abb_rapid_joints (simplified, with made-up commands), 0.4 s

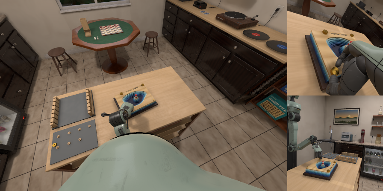R joints -17 -8 132 -22 -89 39, 490 68 65, 9 9 -99, 90 -44 4, 16, tips 23 32 128, 23 81 131, 8 53 83, -14 50 74. Torso joints 625. Base. Camera 103 -11 796, 59 -9 -80, -15 -99 0
MoveAbsJ [-17.3,-8.5,131.7,-21.5,-89.0,39.0], v10, fine, tool0;
g_MoveTo 16.1;
Set_thumb [22.9,31.9,128.4];
Set_index [22.8,81.0,130.7];
Set_middle [8.3,53.1,82.9];
Set_ring [-14.1,50.4,74.3];
Set_torso [624.5];
Set_base [0.0,0.0,0.0];

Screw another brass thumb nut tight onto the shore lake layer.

MoveAbsJ [-6.8,-8.1,132.2,-0.9,-85.0,2.5], v300, fine, tool0;
g_MoveTo 15.9;
Set_thumb [22.1,31.7,128.3];
Set_index [22.6,80.4,129.9];
Set_middle [8.3,52.1,88.9];
Set_ring [-13.1,48.4,79.3];
